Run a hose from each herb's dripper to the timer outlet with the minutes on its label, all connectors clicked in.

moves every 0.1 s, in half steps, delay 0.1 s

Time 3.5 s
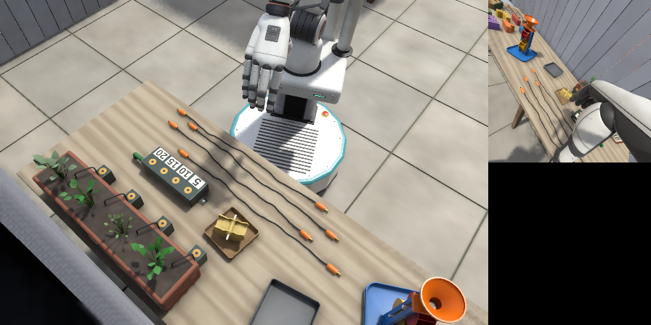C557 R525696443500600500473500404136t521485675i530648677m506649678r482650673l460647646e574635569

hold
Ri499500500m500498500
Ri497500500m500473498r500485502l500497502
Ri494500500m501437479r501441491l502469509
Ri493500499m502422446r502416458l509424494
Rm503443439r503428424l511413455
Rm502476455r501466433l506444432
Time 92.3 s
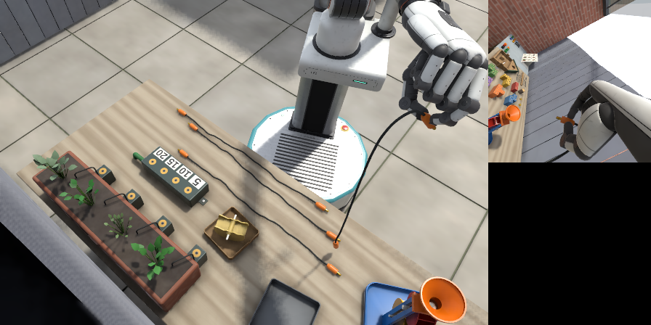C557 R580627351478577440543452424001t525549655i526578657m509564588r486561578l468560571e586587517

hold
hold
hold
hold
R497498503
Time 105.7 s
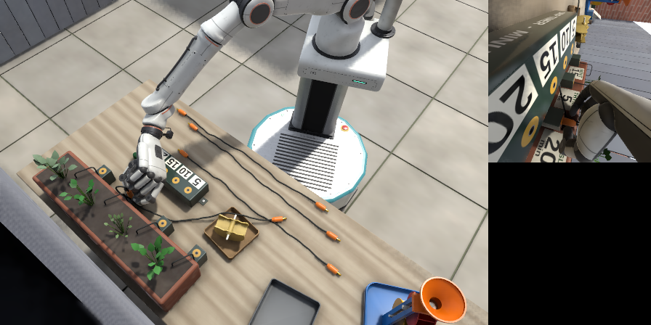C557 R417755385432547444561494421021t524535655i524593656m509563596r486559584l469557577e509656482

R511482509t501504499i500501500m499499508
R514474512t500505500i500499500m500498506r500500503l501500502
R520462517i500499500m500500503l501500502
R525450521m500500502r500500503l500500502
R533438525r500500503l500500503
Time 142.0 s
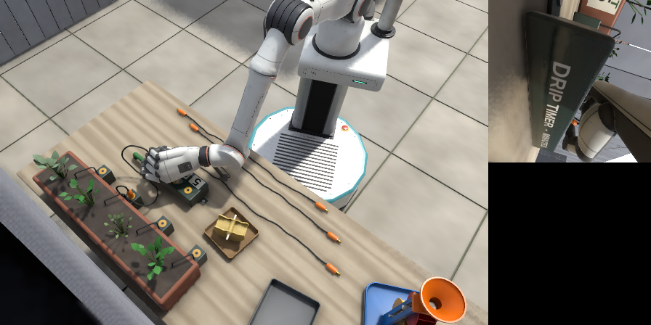C557 R428758422425532558436489424006t519546654i526584657m509564590r486560580l469559573e532650456

R504494499t504494500i498513499m500499508r500498510l501497508
R505490496i499504500m500500509r500498507l500499505
R511482495t502500500m500499508r500500505l501500505
R516476491i500497500r500500503l501500502
R521462485m500500503r500500503l501500502
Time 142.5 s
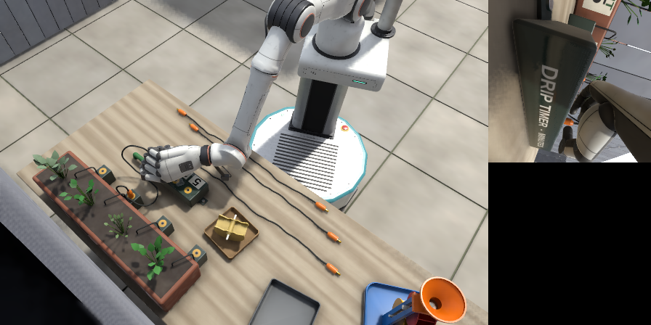C557 R429755421425532558436488424017t524539654i524594656m509562604r486558590l469557581e534647455

R526450482i500499500l500500502
R533438477r500499502l500500502
R538432474l500499502
R537420472
R534418475499500498500l501499501
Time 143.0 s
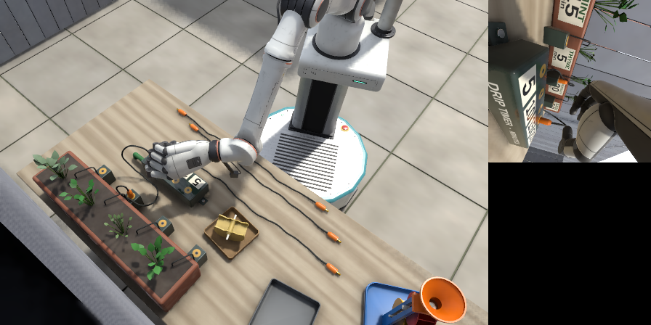C557 R438738414424532557437488423017t524540654i524594656m509562605r486557593l469556584e542634456

R526434490491498497500
R517452501480496496500
R507472510473494494500
R504480511470494492500
R503488510479498494500
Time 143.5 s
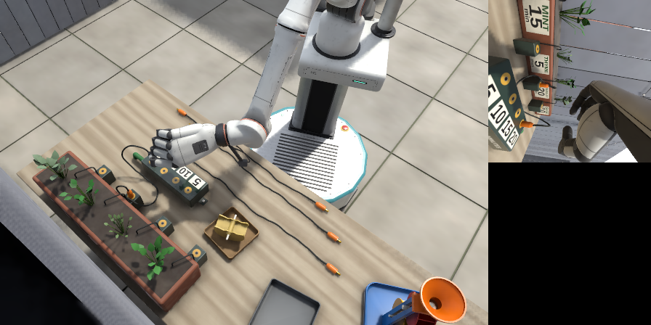C557 R442727413424546546440477424017t524540654i524594656m509562605r486557593l470556584e547620464

hold
R501500502
hold
hold
hold
R502492508486496496500
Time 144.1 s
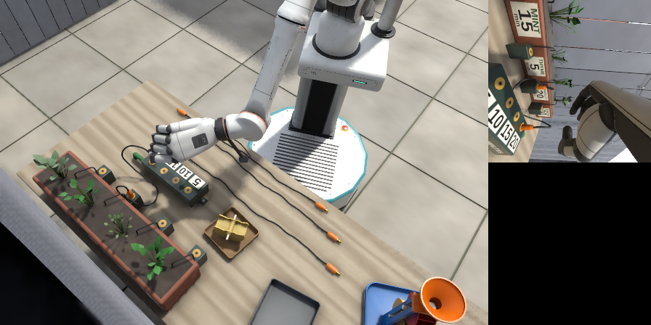C557 R442727413425548545439475425017t524540654i524594656m509562605r486557593l470556584e547619465

R502486514470494490500
R500482519464496486500
R500486519464498486500
R501488516466498485500
R501488516466498483500
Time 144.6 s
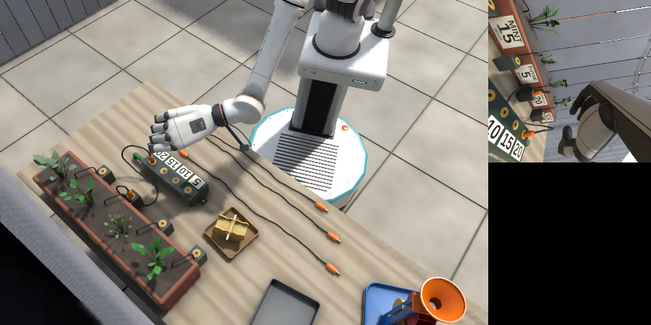C557 R443725416429566527438461432017t524540654i524594656m509562605r486557593l470555584e548610475

R499488517466500483500
R497490518466502483500
R496490516467502481500
R499490517469502480500
R499490517471504480500
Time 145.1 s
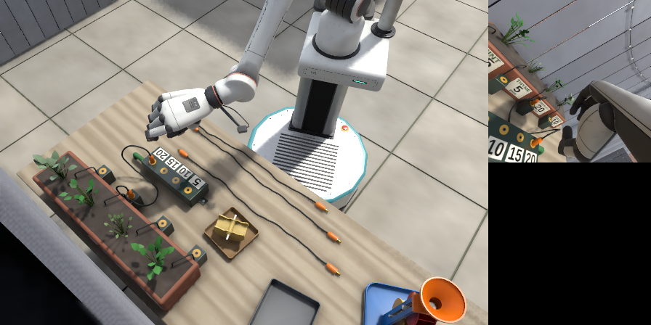C557 R442723418442581504430453446017t524540654i524594656m509562605r486557593l470555584e548604485

R499492517470504478500
R497494518470506478500
R497494518470508478500
R498496515472508477500
R498498515475508474500
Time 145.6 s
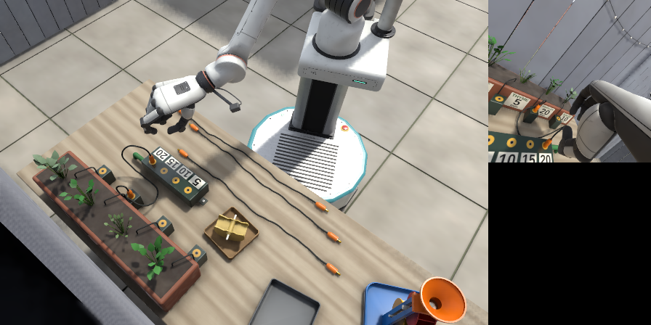C557 R443723421460590482418456463017t524540654i524594656m509562605r486557593l470555584e547601492

R497498518475510474500
R497500518477512474500
R498502515479514473500
R498500513479514473500
R498502513481516472500
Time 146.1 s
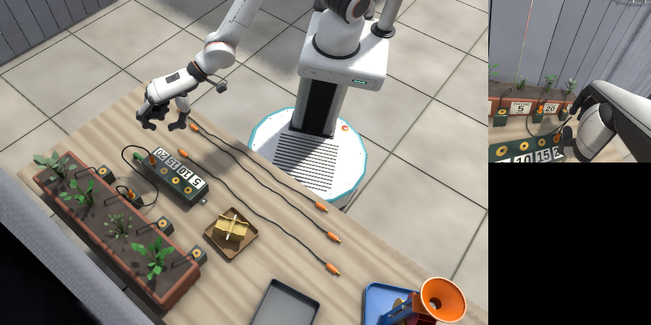C557 R443723424481592465406473481017t524540654i524594656m509562605r486557593l470555584e546601496

R498504515483518472500
R500504513485520473500
R500504513487520472500
R500506513490522474500
R500506513492524475500
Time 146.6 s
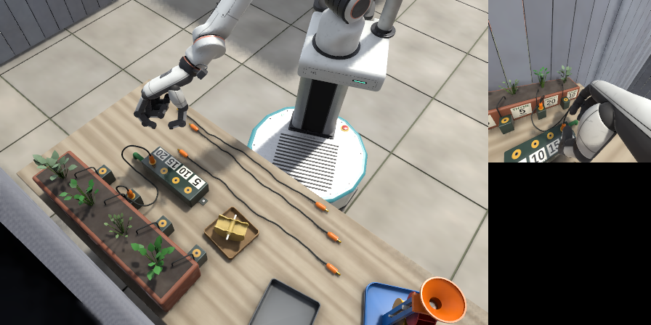C557 R443725426496589455400495499017t524540654i524594656m509562605r486557593l470555584e545601497

R501504510495522478500
R499502511499520484500
R499502511500518487500
R502502508500522487500
R505506509502528487500
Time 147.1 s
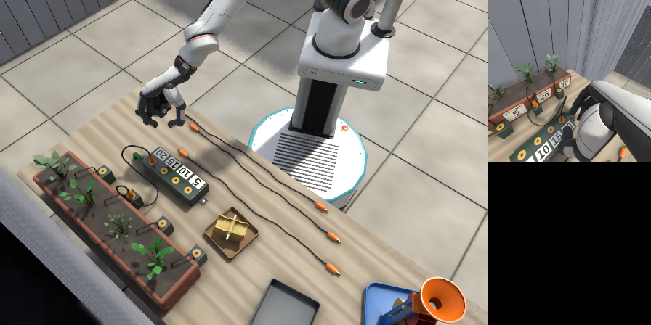C557 R443727429504587451404516521017t524540654i524594656m509562605r486557593l470555584e544602497

R505508509502534487500
R503508510505536490500
R507508508506536494500
R508508506508536498500
R508510506507536502500
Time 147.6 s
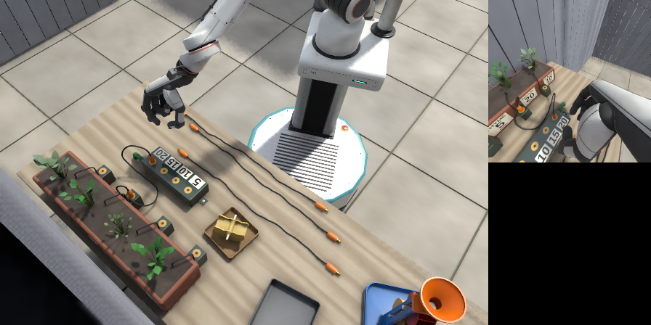C557 R444729431498588453415523548017t524540654i524594656m509562605r486557593l470555584e544602494

R508512506508536506500
R511514507507536510500
R512514507507534515500
R512516507508532519500
R512518507507530523500
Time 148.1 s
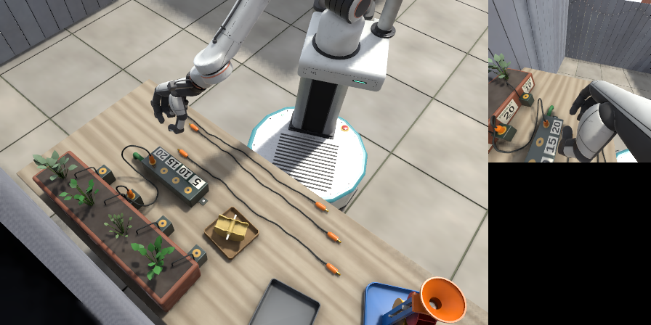C557 R444732434477590463435514575017t524540654i524594656m509562605r486557593l470555584e545605486

R512518507505524522500
R511516507503518518500
R507516508502510512500
R505518511500506506500
R505514511
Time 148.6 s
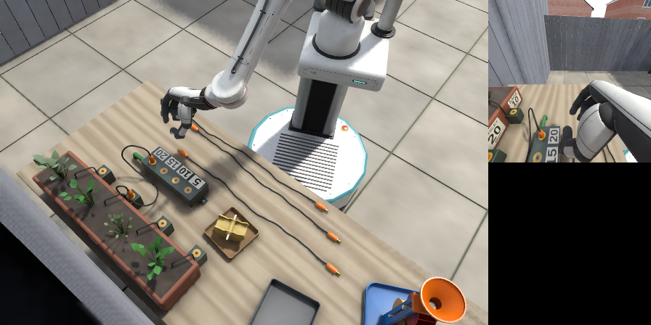C557 R445737437455585473450501587017t524540654i524594656m509562605r486557593l470555584e544610478

hold
hold
hold
R502502501
R502514501e500516500
R501530502e501532502
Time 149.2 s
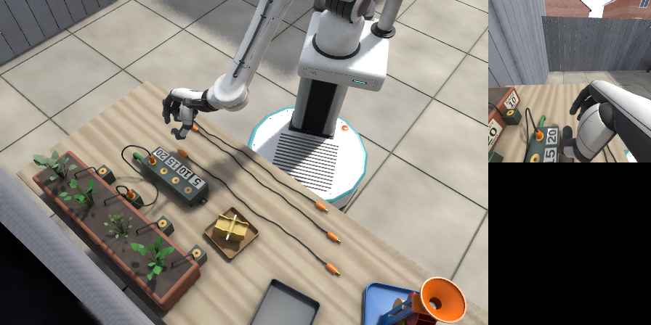C557 R446739437454585474451501587017t524540654i524594656m509562605r486557593l470555584e544612478

R501544504e500544500
R501550502e497548497
R502548501e497546497
R502540501e500540500
R502538501e500540500
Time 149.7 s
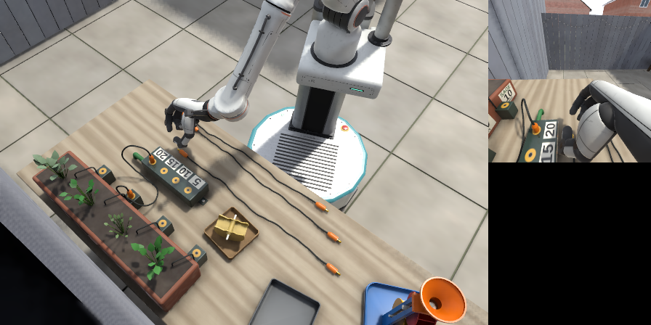C557 R446752437454585474451501587017t524540654i524594656m509562605r486557593l470555584e544624477

R501536502e500540500
R501538502e500540500
R502538501e500540500
R502536501e500540500
R501528502e503534503
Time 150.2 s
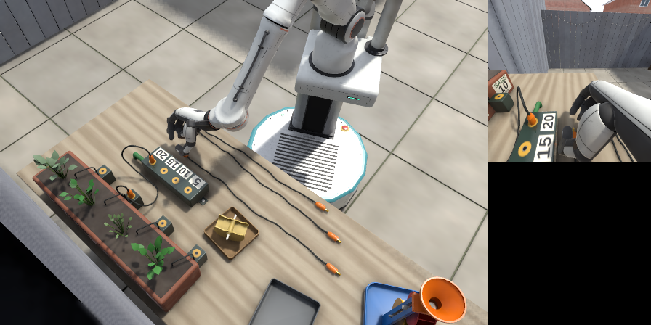C557 R446763438454585474451501587017t524540654i524594656m509562605r486557593l470555584e544635477

R501516502e506524505
hold
hold
hold
hold
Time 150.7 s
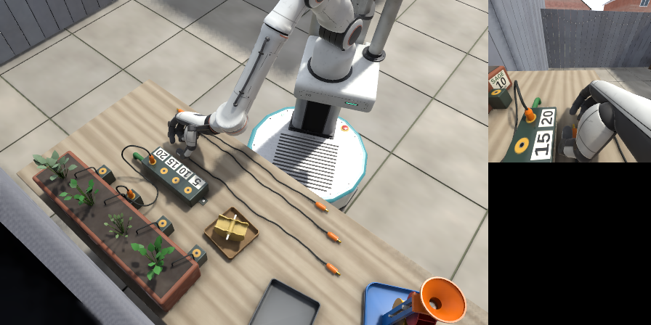C557 R446766438454585474451501587017t524540654i524594656m509562605r486557593l470555584e544638478

hold
R501508502
R499518502502498501500
R498526501
R500528500500500500500
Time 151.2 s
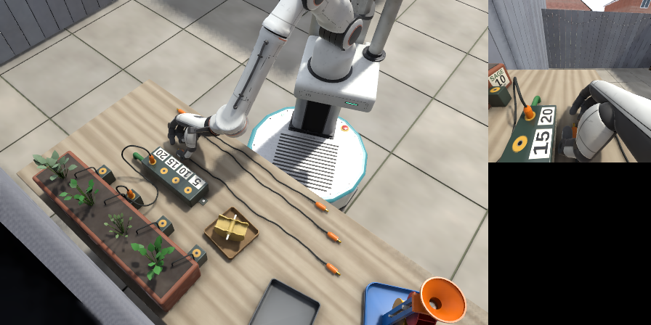C557 R445770438454585474450499587017t524540654i524594656m509562605r486557593l470555584e543640476

R502526501
R502518501
R503508503
R506502506500502500500
R509498510500508500500
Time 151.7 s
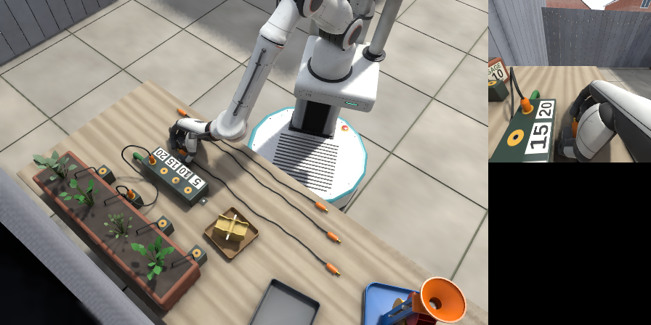C557 R446774438454585475451500587017t524540654i524594656m509562605r486557593l470555584e541642474

R511498509498516501500
R513500509498520501500
R516500510500524500500
R516498510500528500500
R515498508500530500500
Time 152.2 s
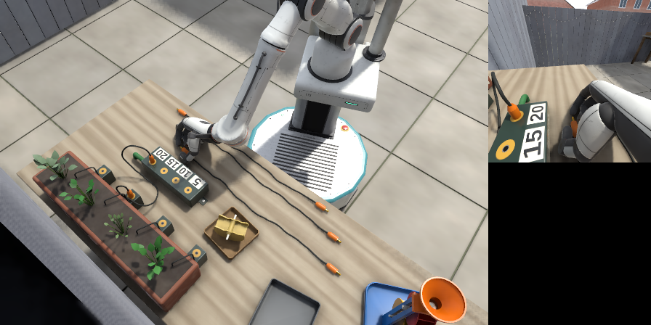C557 R449774441449585483469500595017t524540654i524594656m509562605r486557593l470555584e541645472

R517500509500532500500
R518498511500532500500
R518498511500534500500
R519500509499534498500
R519500507499534498500
